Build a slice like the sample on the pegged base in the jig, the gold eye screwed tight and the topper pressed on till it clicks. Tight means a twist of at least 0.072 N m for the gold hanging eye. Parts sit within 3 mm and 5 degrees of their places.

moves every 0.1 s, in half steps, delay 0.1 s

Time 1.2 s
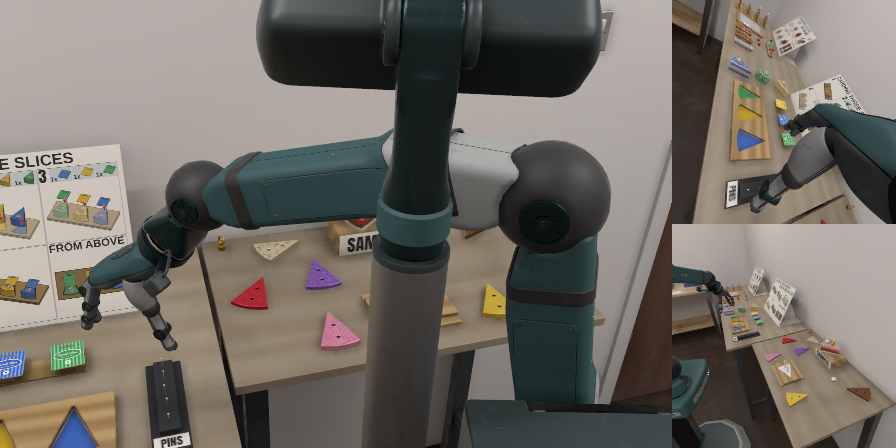C530 R438638420500600499407500538096t515488623i521606624m504606625e547569381

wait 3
Re498494500
hold
R500502500e496486501
Re496482501
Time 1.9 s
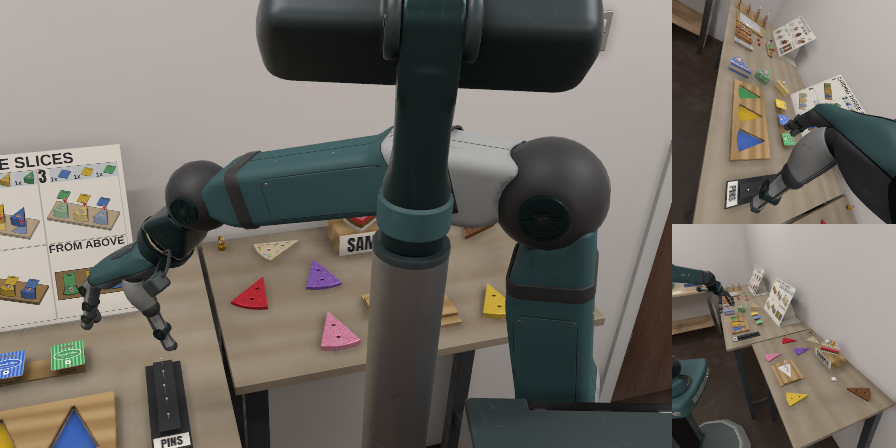C530 R437639420500600499407500538096t515488623i521606624m504606625e546567381

Re496478501
Re494478501
Re495476503
Re493474504
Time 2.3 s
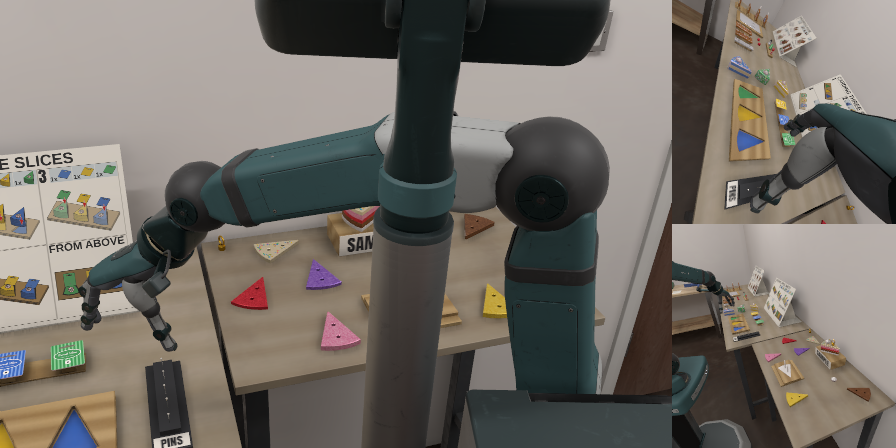C530 R437639420500600499407500538096t515488623i521606624m504606625e545562382

Re493470504
Re491468504
Re489468505
Re489466505
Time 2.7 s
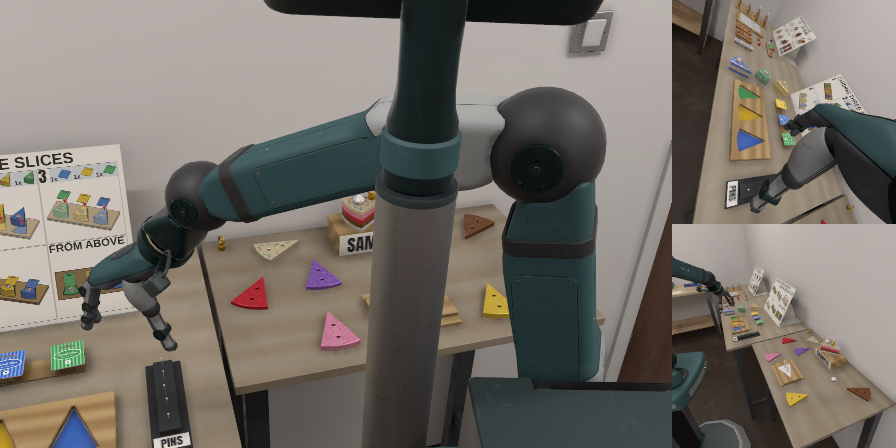C530 R437639420500600499407500538096t515488623i521606624m504606625e543556383

Re487464505
Re485462505
Re483462508
Re483462508
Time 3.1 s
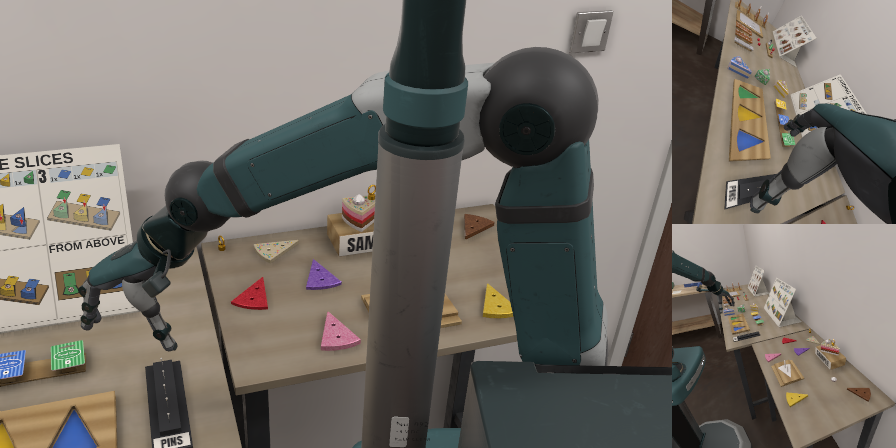C530 R437639420500600499407500537096t515488623i521606624m504606625e540547384

Re483464508
Re481464508
Re481464508
Re479464509
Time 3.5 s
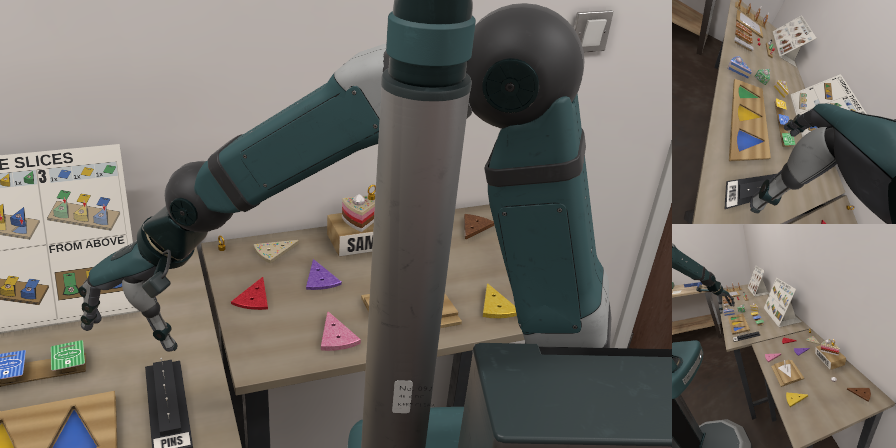C530 R437639420500600499407500537096t515488623i521606624m504606625e536540386

Re479466509
Re479466509
Re477468509
Re477468509
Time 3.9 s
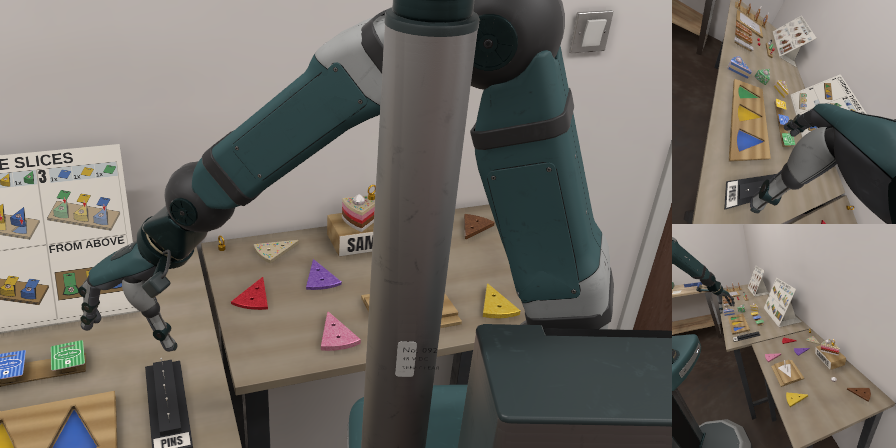C530 R437639420500600499407500538096t515488623i521606624m504606625e531532388

Re477468509
Re475470509
Re475470509
Re475472509
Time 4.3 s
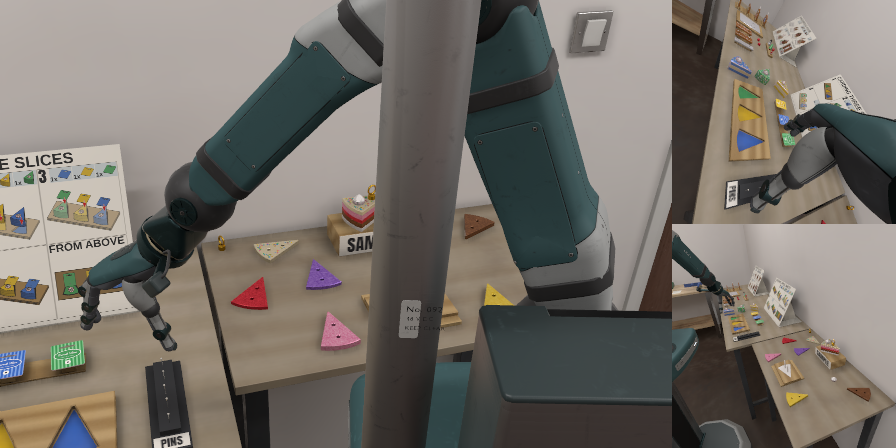C530 R437639420500600499407500537096t515488623i521606624m504606625e527527389

Re475472509
Re473472510
Re473472510
Re473474510
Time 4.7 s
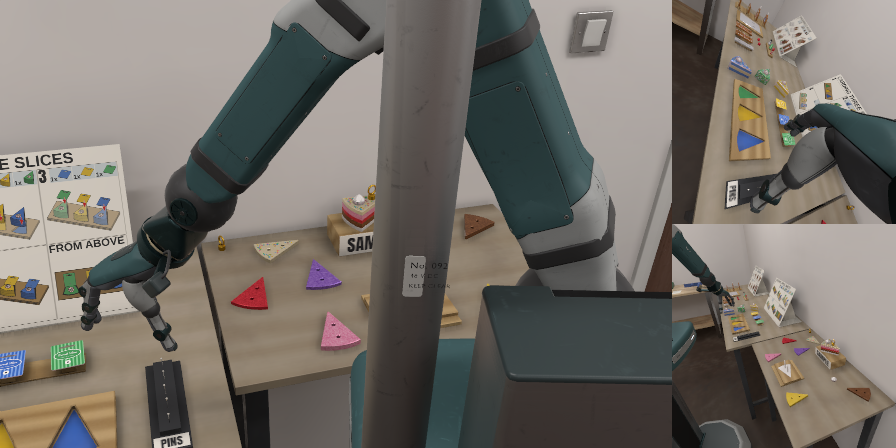C530 R437639420500600499407500538096t515488623i521606624m504606625e520520392

R502500500e473476510
Re475478509
Re479482509
Re481484508
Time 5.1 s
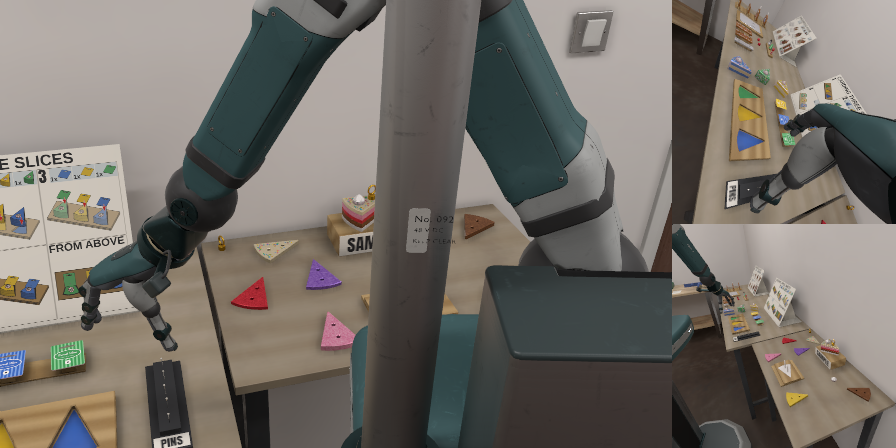C530 R438639420500600499407500538096t515488623i521606624m504606625e514515394

R500498500e485486505
Re487488505
hold
Re493492504
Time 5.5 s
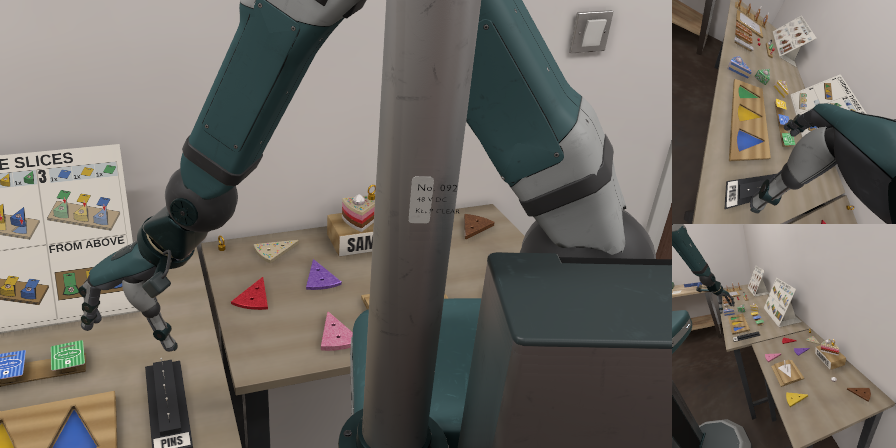C530 R437639420500600499407500538096t515488623i521606624m504606625e511513395

hold
R500496500e495494503
hold
hold
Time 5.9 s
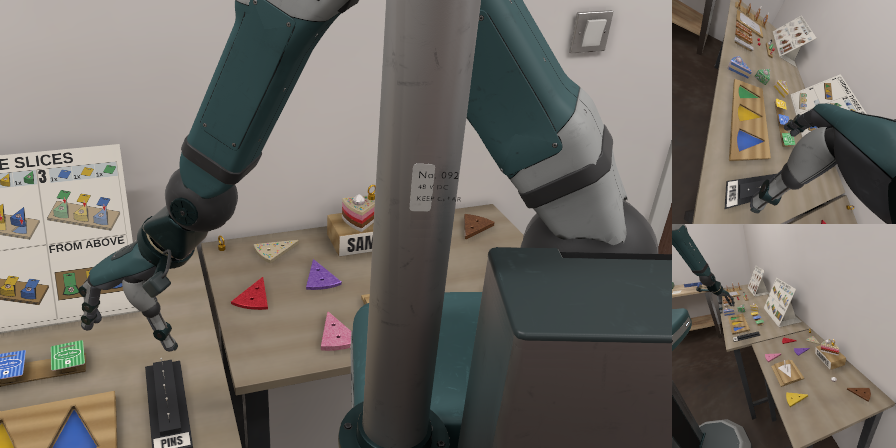C530 R437638420500600499407500538096t515488623i521606624m504606625e510512396

hold
hold
B500500498
B501500491
B502500478
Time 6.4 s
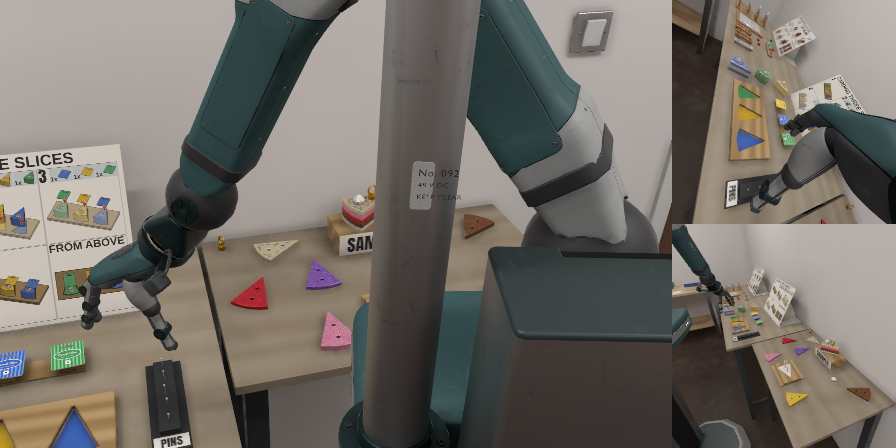C530 R438638420500600499407500538096t515488623i521606624m504606625e510512396

R502500502 B503500465
R503500503 B503500453
B504500443
B505500436
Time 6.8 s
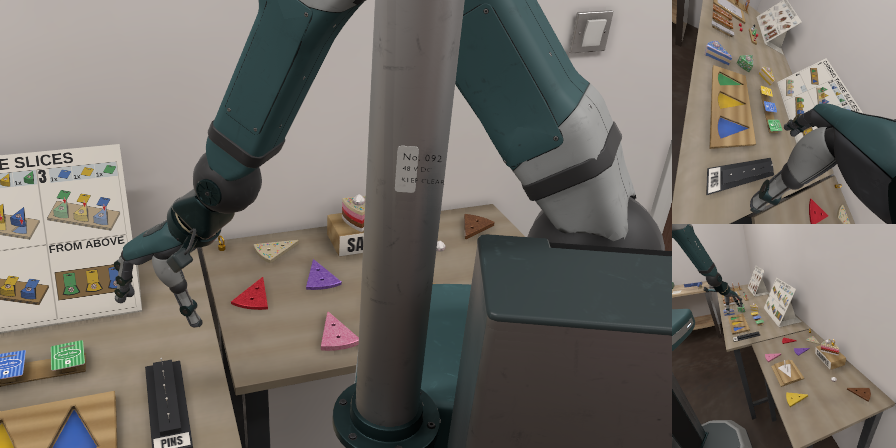C530 R446638435500600499413500548096t515488623i521606624m504606625e514512401

B506500430
B506500426
B506500424
B506500425
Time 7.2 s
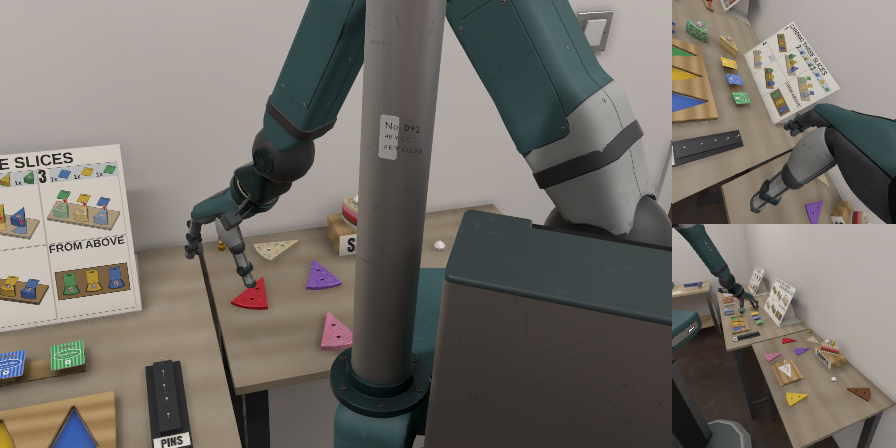C530 R467638463500600500427500568096t515488623i521606624m504606625e526512414

R502500502 B506500428
B505500434
B505500441
R500498498 B504500451
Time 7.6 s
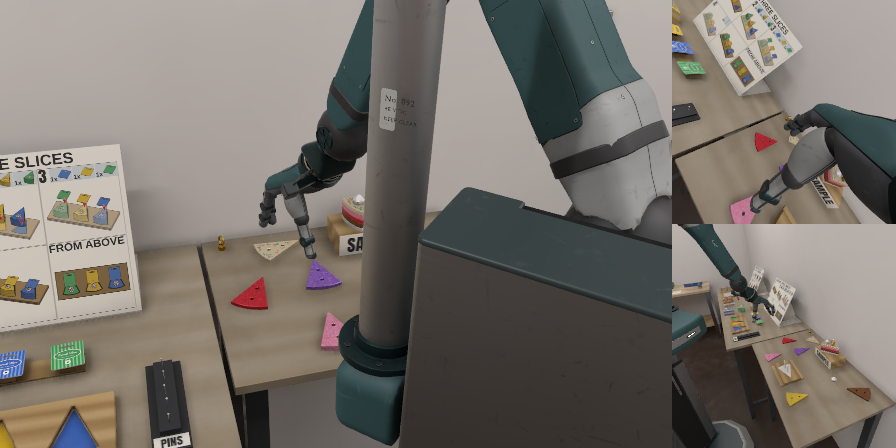C530 R490639481499600500442500582096t515488623i521606624m504606625e537512421

B503500462
B502500473
R498500498 B501500487
R498500498 B505500497
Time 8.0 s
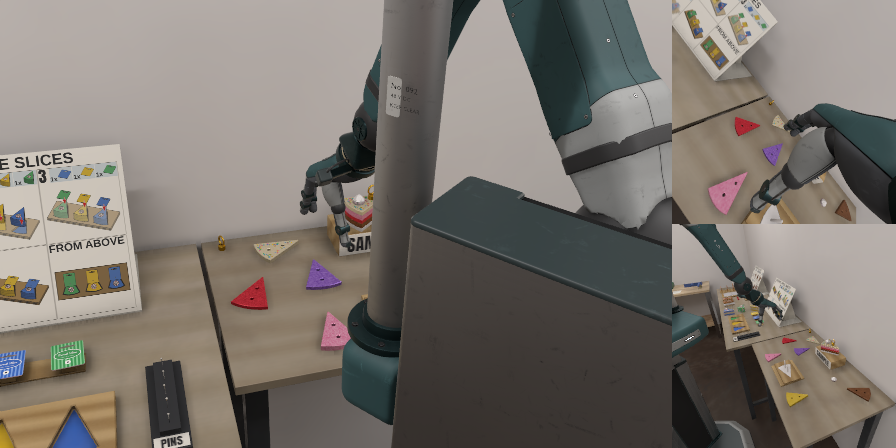C530 R500638487499600500449500586096t515488623i521606624m504606625e542512424

B517500501
B532500501
B545500500
B553500499
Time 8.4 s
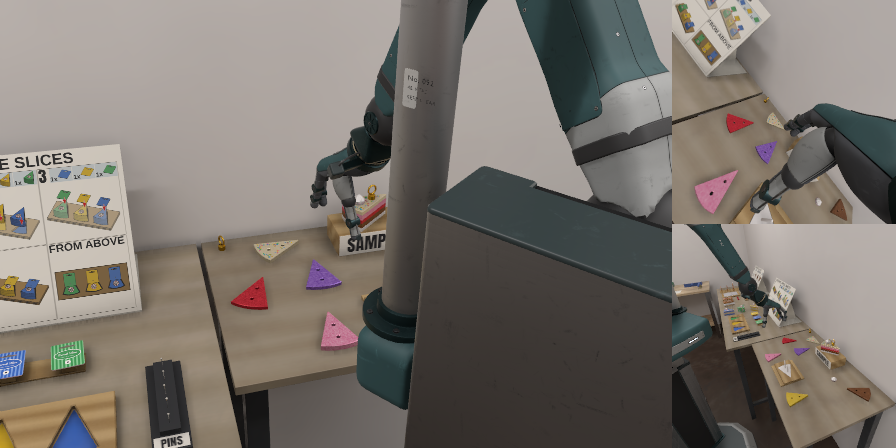C530 R507638497499600500449500586096t515488623i521606624m504606625e550512433

B555500500
B551500500
B543500500
B530500500
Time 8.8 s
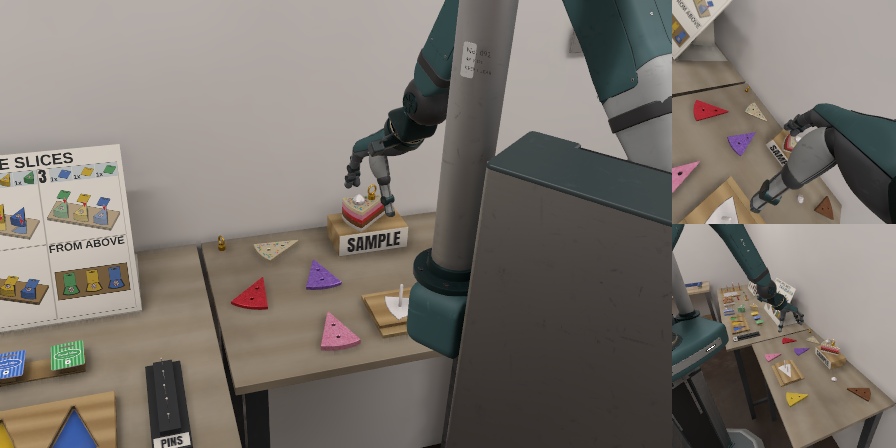C530 R520639513499600500449500586096t515488623i521606624m504606625e561512447

B514500500
B503500504
B500500514
B501500526
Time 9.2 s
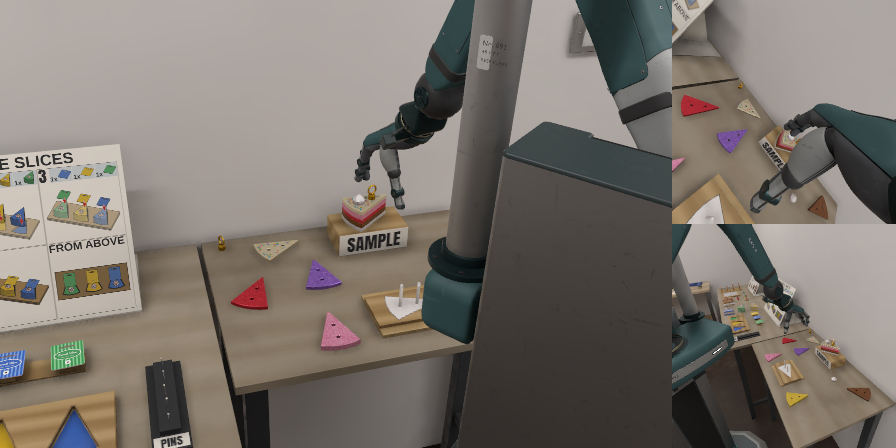C530 R521638516499600500448500585096t515488623i521606624m504606625e565512453

R500500502 B503500537
B504500546
B504500554
B504500562
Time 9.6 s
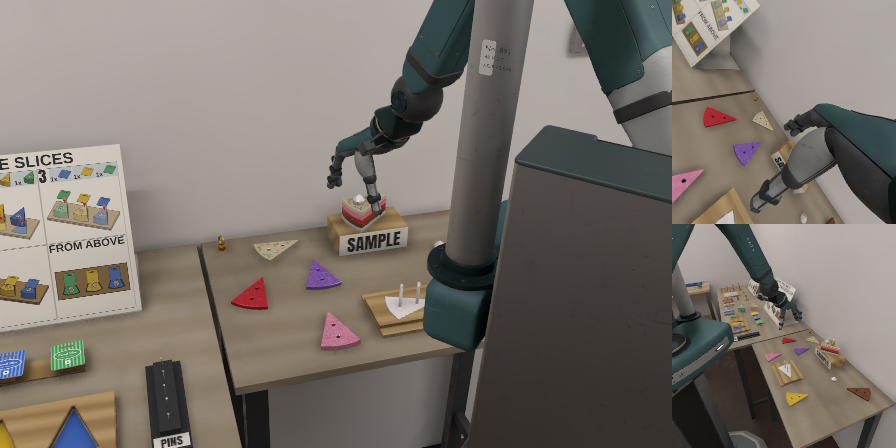C530 R509638509499600499439500579096t515488623i521606624m504606625e561512452

B505500568
R500500498 B505500573
B505500577
B505500578
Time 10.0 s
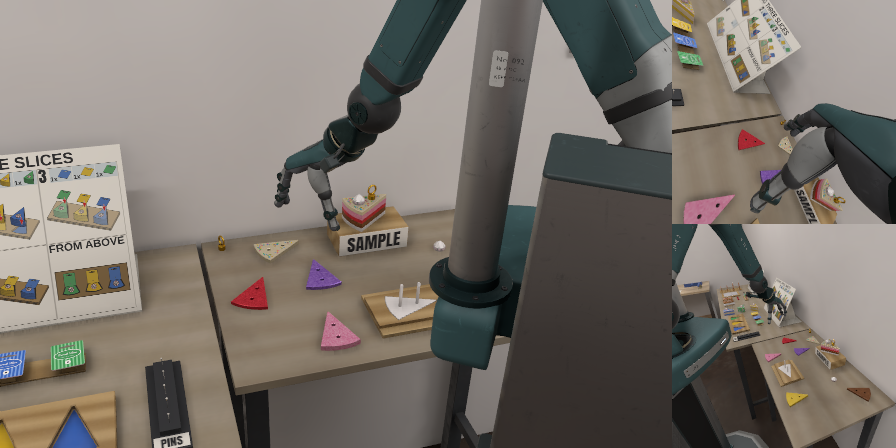C530 R489638493499600499423500564096t515488623i521606624m504606625e552512449

B506500578
B506500577
B505500574
B505500570
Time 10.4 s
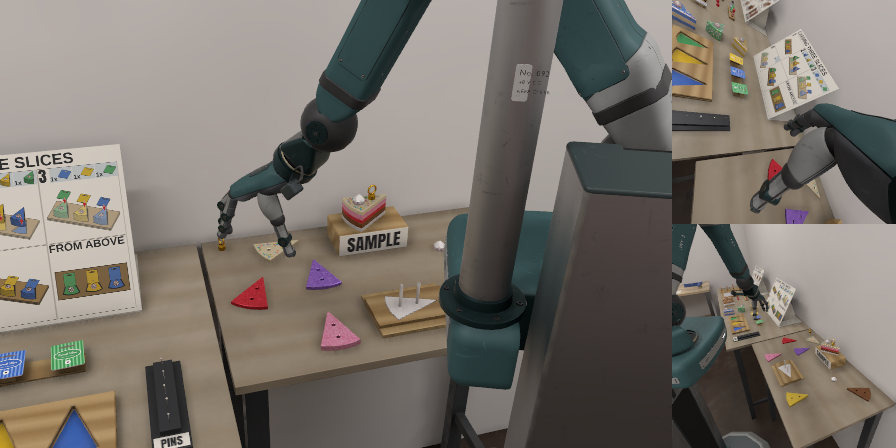C530 R471638471500600499410500545096t515488623i521606624m504606625e542512442

B505500564
B504500557
B503500548
R500500500 B503500538
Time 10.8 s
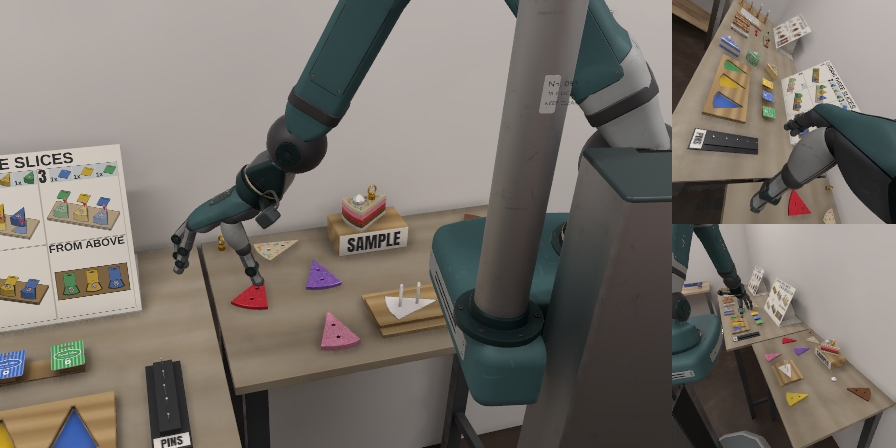C530 R460638450500600499404500527096t515488623i521606624m504606625e536512435

B502500528
R500500502 B501500517
R500498502
hold
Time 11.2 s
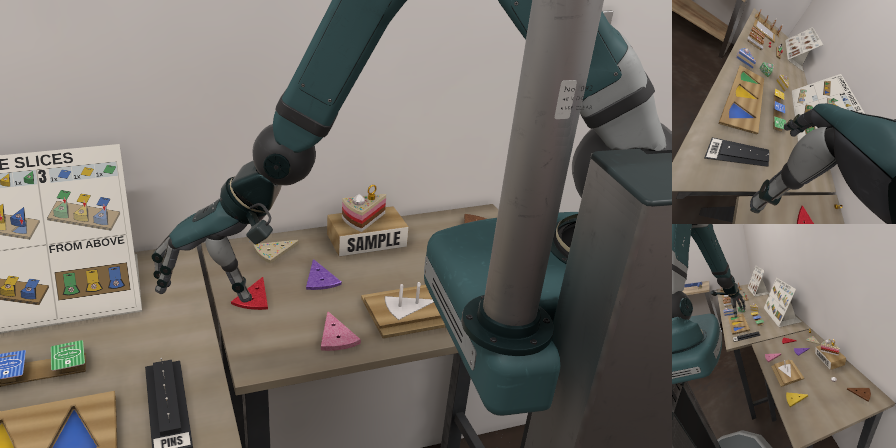C530 R457638442500600499402500520096t515488623i521606624m504606625e533512431

hold
hold
hold
Rt501500500i500501500
Rt520512503i501507497m500504500
